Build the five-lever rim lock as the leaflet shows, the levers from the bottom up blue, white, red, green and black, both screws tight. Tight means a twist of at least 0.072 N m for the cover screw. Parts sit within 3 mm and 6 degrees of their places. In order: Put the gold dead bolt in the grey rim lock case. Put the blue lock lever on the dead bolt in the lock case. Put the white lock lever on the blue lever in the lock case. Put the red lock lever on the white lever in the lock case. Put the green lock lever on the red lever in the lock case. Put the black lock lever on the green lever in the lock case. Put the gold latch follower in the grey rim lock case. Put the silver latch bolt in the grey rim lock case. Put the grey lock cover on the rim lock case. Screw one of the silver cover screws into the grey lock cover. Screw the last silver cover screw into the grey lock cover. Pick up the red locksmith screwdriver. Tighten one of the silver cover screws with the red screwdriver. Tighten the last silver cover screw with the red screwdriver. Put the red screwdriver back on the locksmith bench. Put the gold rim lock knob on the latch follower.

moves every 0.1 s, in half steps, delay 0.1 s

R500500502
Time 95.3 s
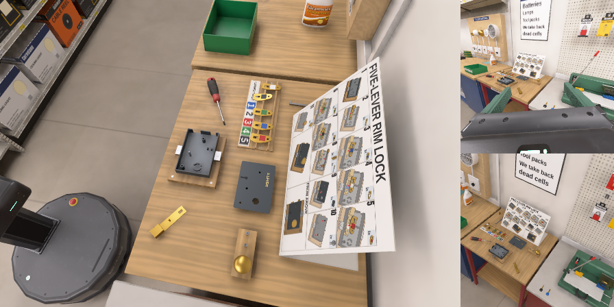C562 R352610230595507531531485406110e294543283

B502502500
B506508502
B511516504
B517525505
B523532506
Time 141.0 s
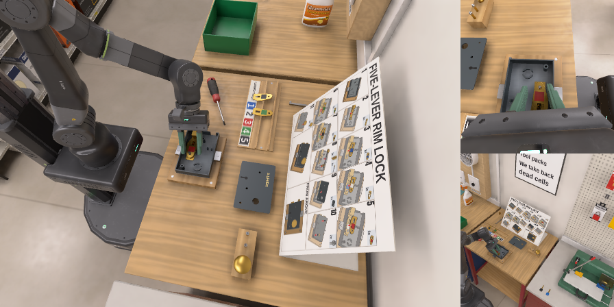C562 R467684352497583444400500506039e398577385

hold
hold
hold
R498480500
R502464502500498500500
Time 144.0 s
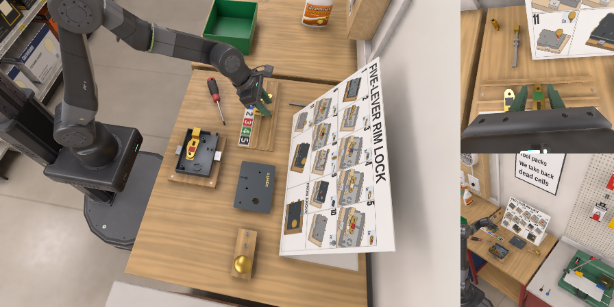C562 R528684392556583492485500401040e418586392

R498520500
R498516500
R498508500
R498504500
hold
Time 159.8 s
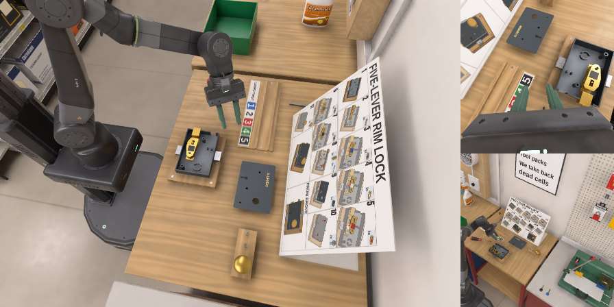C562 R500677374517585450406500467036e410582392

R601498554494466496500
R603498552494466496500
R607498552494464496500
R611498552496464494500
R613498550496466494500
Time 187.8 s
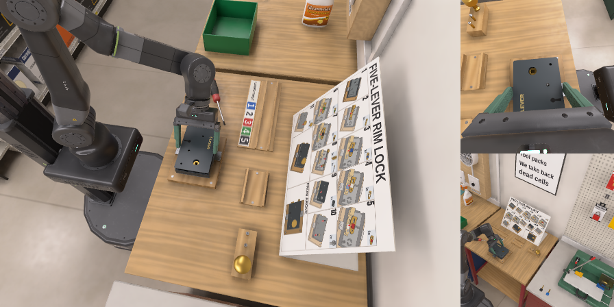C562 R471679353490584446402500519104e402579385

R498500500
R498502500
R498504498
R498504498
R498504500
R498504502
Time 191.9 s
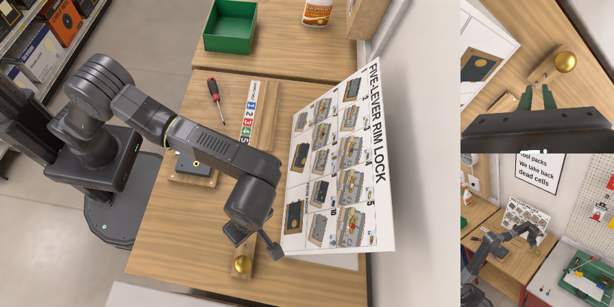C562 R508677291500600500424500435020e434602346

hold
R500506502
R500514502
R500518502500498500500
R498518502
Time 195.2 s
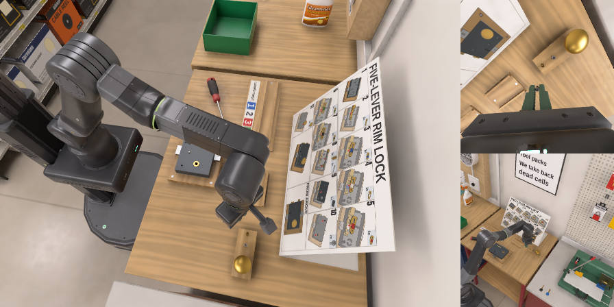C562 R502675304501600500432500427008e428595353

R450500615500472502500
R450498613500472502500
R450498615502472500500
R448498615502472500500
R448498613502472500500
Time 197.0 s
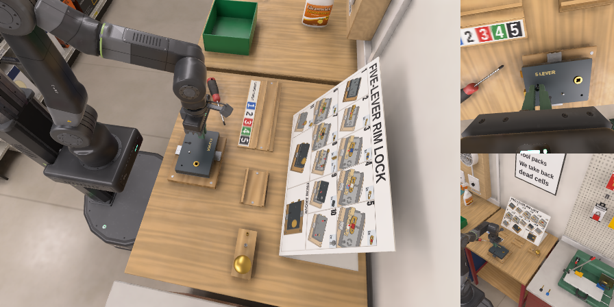C562 R475678365500600500477500403008e395576380

hold
R498498500
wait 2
R496500500
R496502500
R496504500
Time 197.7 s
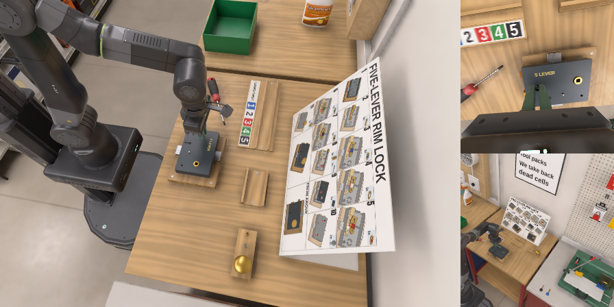C562 R475678365500600500477500403008e395576380

R498506500
R498506500
R500506500
R498508500
R498508500
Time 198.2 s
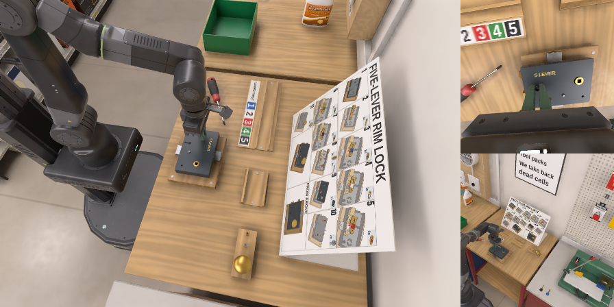C562 R475680365500600500477500403008e395576380

R498510500
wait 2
R498504500
R498500500
R498498500
R500496500
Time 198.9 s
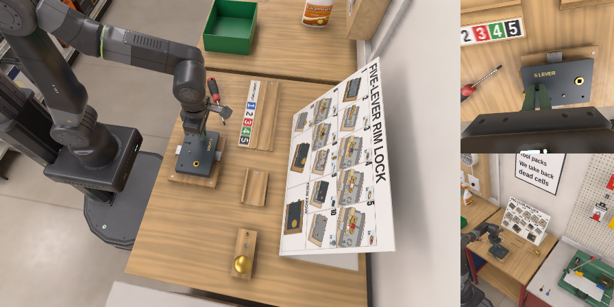C562 R475680365500600500477500403008e395577380

hold
R500500498
R500502498
R500504500
R498504500
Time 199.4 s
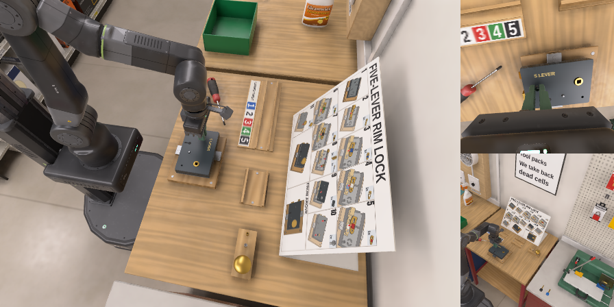C562 R475680364500600500477500403008e396577380

R498506500
R498504500
R498504500
hold
hold
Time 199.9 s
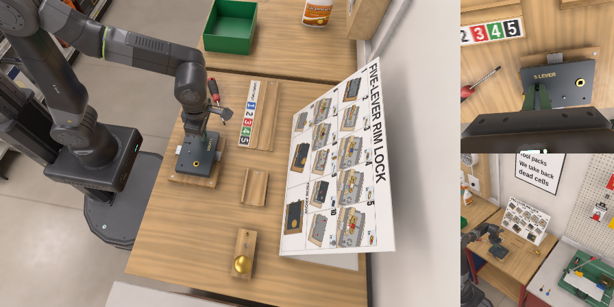C562 R475681364500600500477500403008e396577380

R498498500
hold
hold
R498500500
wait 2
R498500500500548500500
R498500500500598500500
R498500500500618500500
R498500500500620500500
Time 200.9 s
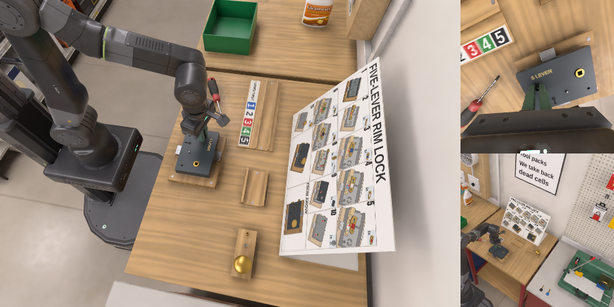C562 R475682364500600500445500417008e396577380

R498500500500620500500
R498500500500620500500
R498500500500620500500
R498500500500620500500
R498500500500620500500
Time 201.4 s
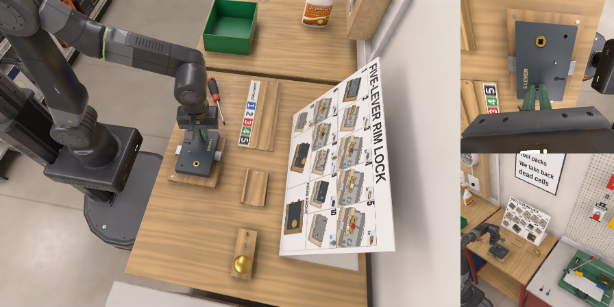C562 R475682364500600500401500514008e396577379

R498500500500618500500
R498500500500618500500
R500500500500620500500
R500500500500620500500
R500500500500620500500
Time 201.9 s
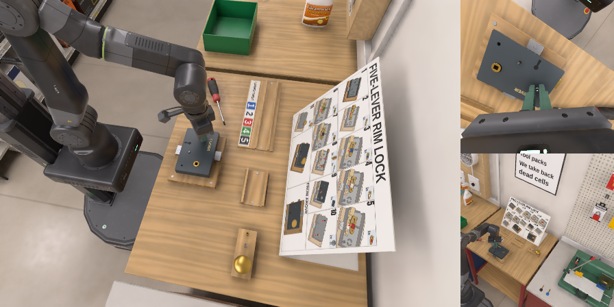C562 R475682364500600500469500595008e396577379

R500500500500620498500
R500500500500620498500
R500500500500620500500
R498498500500620500500
R498498500500618500500
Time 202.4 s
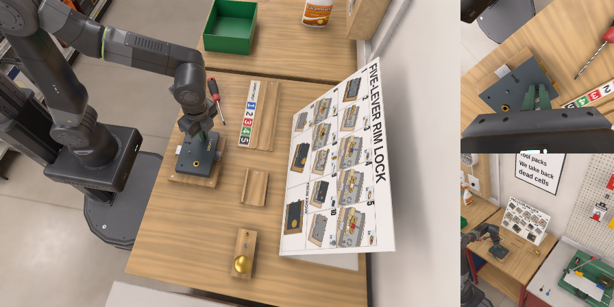C562 R475682364500600500572500569008e396577380

R498498500500618500500
R498498500500620500500
R498498500500620498500
R498498500500620498500
R498498500500620500500
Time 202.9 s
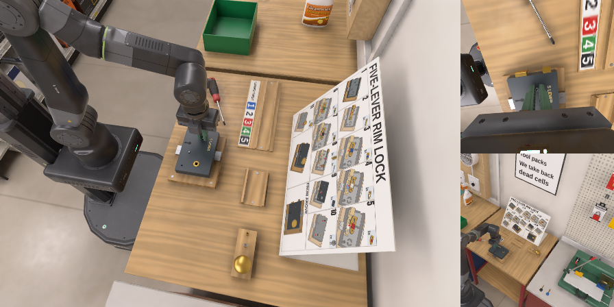C562 R475682364500600500594500465008e396577380

R498498500500620500500
R498498500500610500500
R498498500500570500500
hold
hold
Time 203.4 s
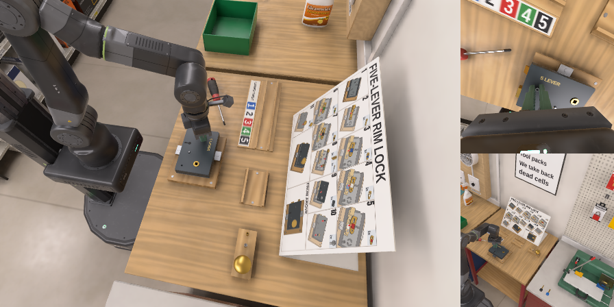C562 R475682364500600499525500403008e396577380

hold
R498498500500500500514
R498498500500500500506
hold
hold
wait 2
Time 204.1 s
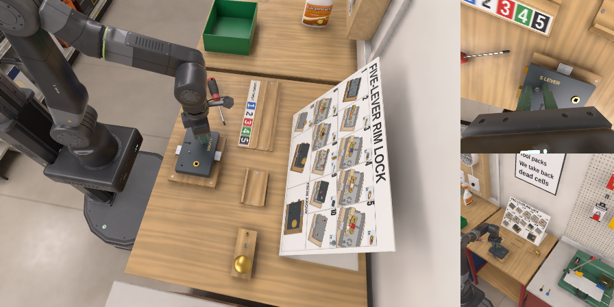C562 R475682364500600499523499403014e396577380

hold
hold
R498498500500474500500
R498498500500426500500
R498498500500392500500
R498500500500382500500
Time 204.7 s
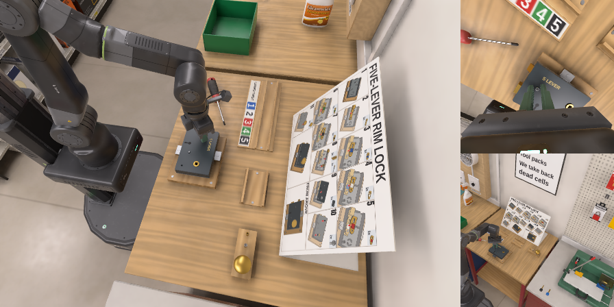C562 R475681364500600499556499417014e396577380

R500500500500382500500
R500500500500380500500
R498498500500380500500
R498498500500380500500
R498498500500380500500
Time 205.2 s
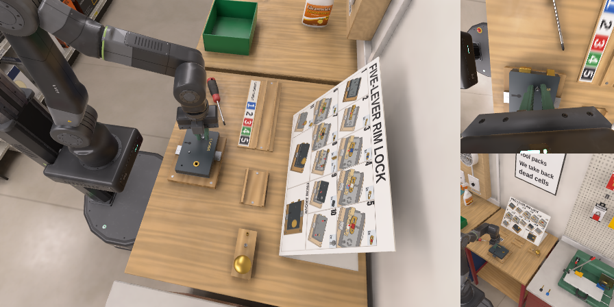C562 R475681364501600500599499514014e396577380

R500500500500380500500
R498500500500382500500
R498500500500382500500
R498498500500380500500
R498498500498380500500
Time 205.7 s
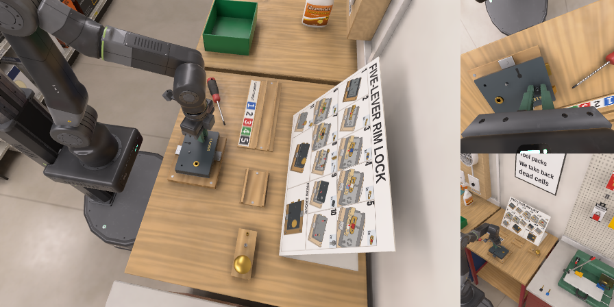C562 R475682364501600500531499595014e396577379

R498500500498380500500
R500500500500380500500
R500500500500380500500
R498498500500380500500
R498498500498380500500
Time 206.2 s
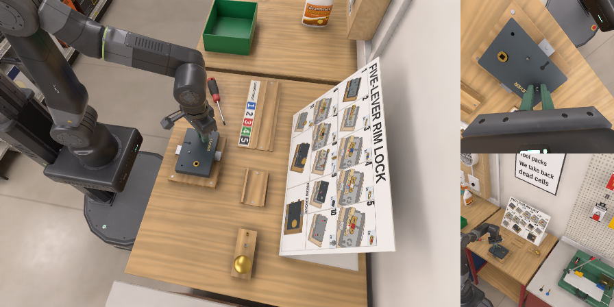C562 R475682364500600500427500569014e396577379

R498498500498382500500
R498500500500382500500
R498500500500380500500
R500498500500380500500
R500498500500380500500
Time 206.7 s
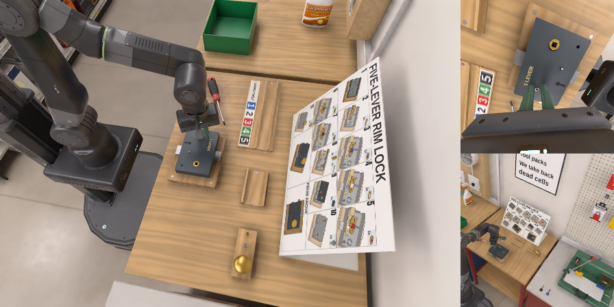C562 R475682364500600500406500465014e396577379

R498500500500380500500
R498500500500380500500
R498498500500408500486
R498498500500456500500
hold
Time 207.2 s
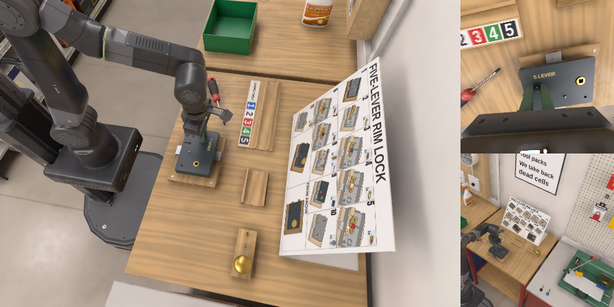C562 R475682364500600500476500403014e396577380

hold
R498500500500500498500
hold
R498500500500526500500
R498500500500574500500
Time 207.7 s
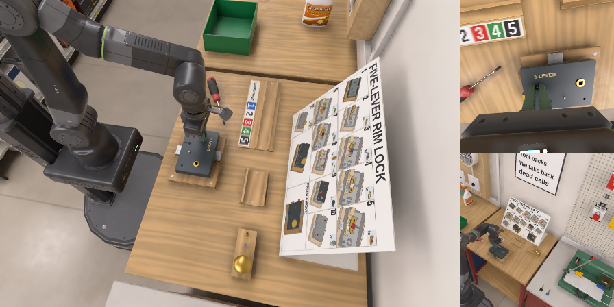C562 R475681364500600500475500403007e396577380

R498500500500608500500
R498500500500618500500
R498500500502620500500
R498500500502620500500
R498500500500620500500
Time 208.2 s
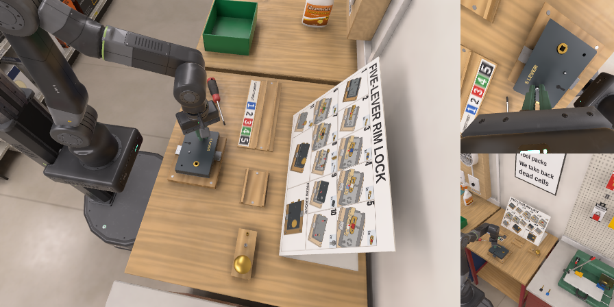C562 R475682364500600500405500469007e396577379

R498500500500620500500
R498500500500620500500
R498500500500620500500
R498500500502620500500
R498500500502620500500
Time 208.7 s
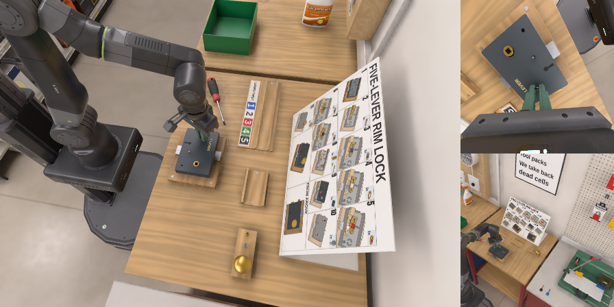C562 R475682364501600500431501573007e396577380

R498500500500620500500
R498500500500620500500
R498500500502620500500
R498500500502620500500
R498500500500620500500
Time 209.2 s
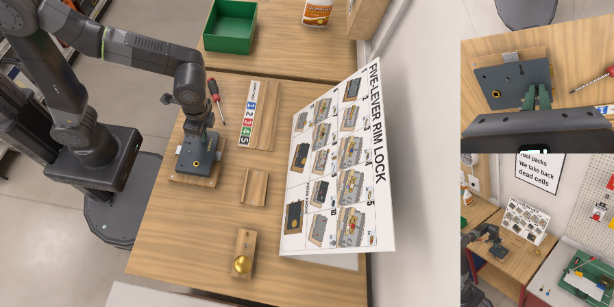C562 R475682364501600500536500593007e396577380

R498500500500620500500
R498500500502620500500
R498500500502620500500
R498500500500620500500
R498500500500620500500
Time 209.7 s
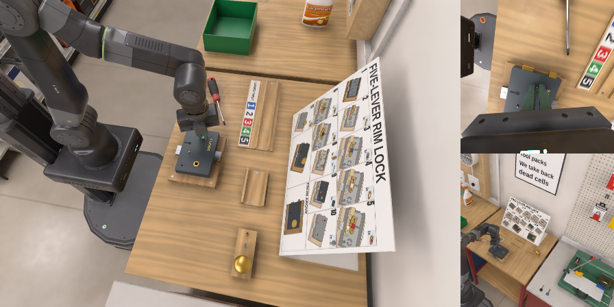C562 R475682364500600500600500508007e396577379

R498500500500592500500
R498500500500544500500
R498500500500512500500
hold
hold
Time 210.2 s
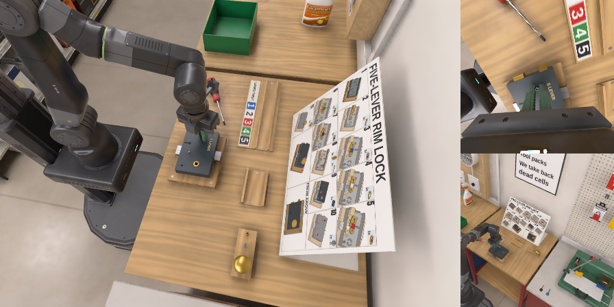C562 R475682364500600500590500456007e396577380

R498500500500500500514
R498500500500500500507
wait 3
R500498500
R500498500500472500500
R500498500500426500500
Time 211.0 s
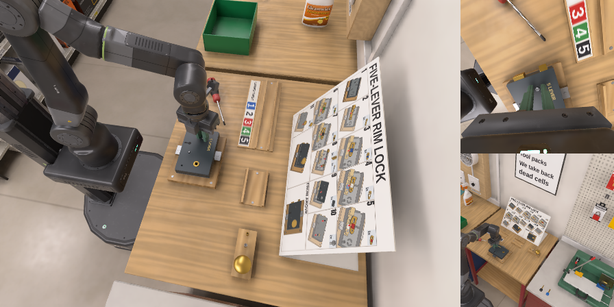C562 R475682364500600500590500456014e396577380

R498498500500392500500
R498500500500382500500
R498500500500380500500
R498500500500380500500
R498498500500380500500
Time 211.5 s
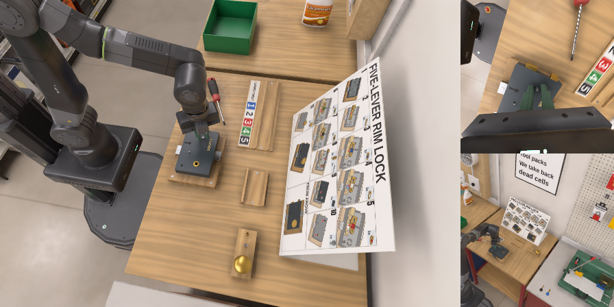C562 R475682364500600500589500545014e396577380

R500498500500380500500
R500498500500380500500
R498500500500380500500
R498500500500380500500
R498498500500380500500
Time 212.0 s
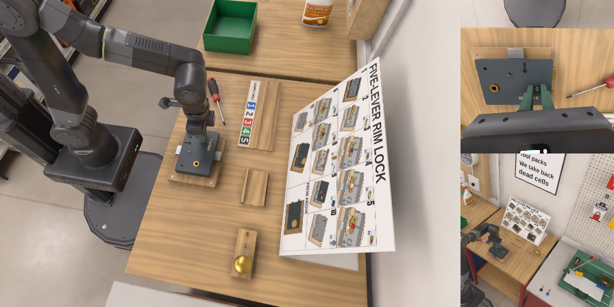C562 R475682364500600500498500600014e396577379

R498498500500380500500
R498500500500380500500
R500500500500380500500
R500498500500380498500
R498498500500380498500
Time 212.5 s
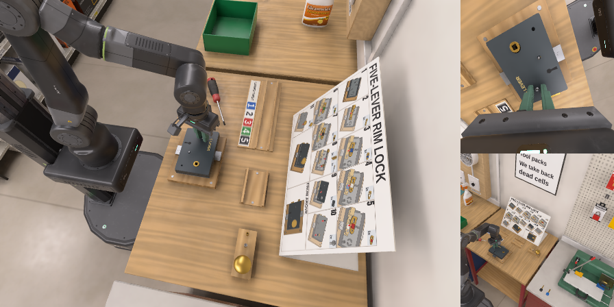C562 R475682364500600500409500541014e397577379

R498500500498380500500
R498500500498380500500
R498498500500382500500
R498498500500382500500
R500500500500380500500
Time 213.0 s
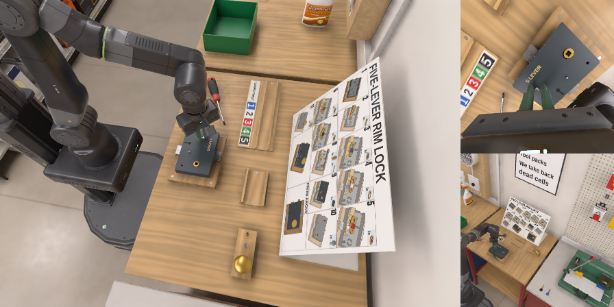C562 R475682364500600500423500436014e396577380

R498500500500406500486
R498498500500454500500
hold
hold
hold
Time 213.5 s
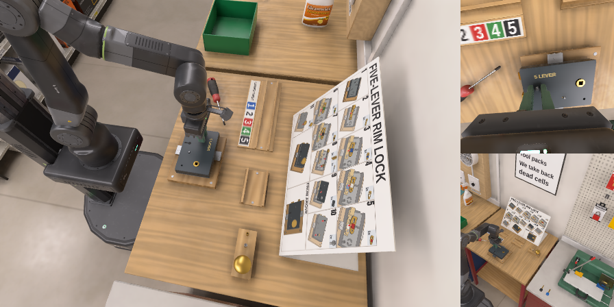C562 R475682364500600500478500402008e396577380

hold
R500500500500528500500
R500500500500574500500
R500500500500608498500
R500500500500618498500
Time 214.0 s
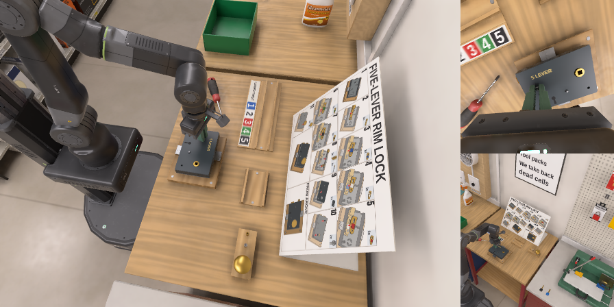C562 R475682364500600500444500417007e396577380

R500500500500620500500
R498500500500620500500
R498500500500620500500
R498500500500620500500
R498500500500620500500
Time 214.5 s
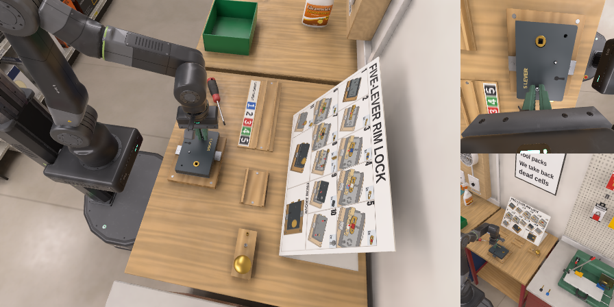C562 R475682364500600500401500514007e396577380

R498500500500620500500
R498500500502620500500
R498500500502620500500
R498500500500620500500
R498500500500620500500
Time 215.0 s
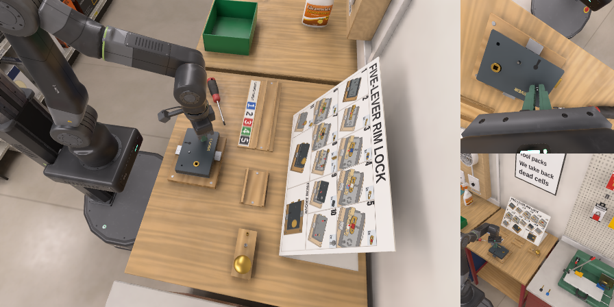C562 R475682364500600500470500595007e396577379

R498500500500620500500
R498500500500620500500
R498500500500618500500
R498500500500618500500
R498500500500620500500
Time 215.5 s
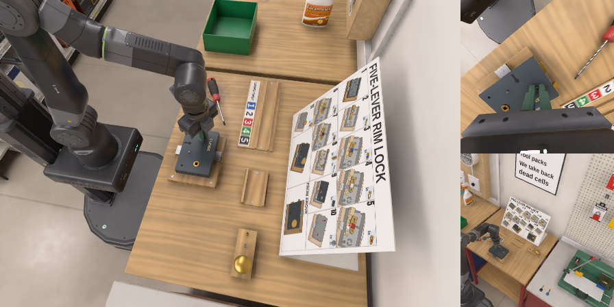C562 R475682364500600500572500569007e396577380

R498500500500620498500
R498500500500620498500
R498500500502620500500
R498500500502594500500
R498500500500546500500
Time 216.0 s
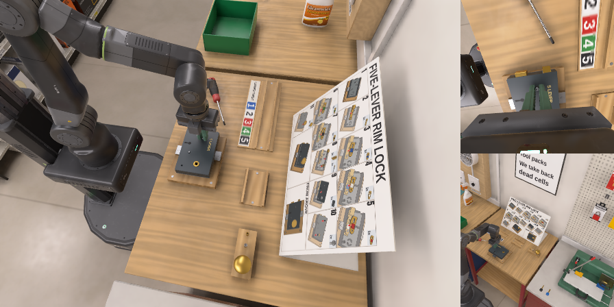C562 R475682364500600500594500466007e396577380

hold
hold
R498500500500500500514
R498500500500500500507
hold
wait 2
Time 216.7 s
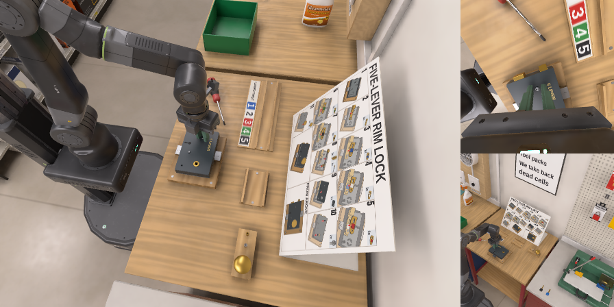C562 R475682364500600500590500456021e396577380

hold
R500498500500492500500
R500498500500450500500
R498498500500406500500
R498500500500384500500
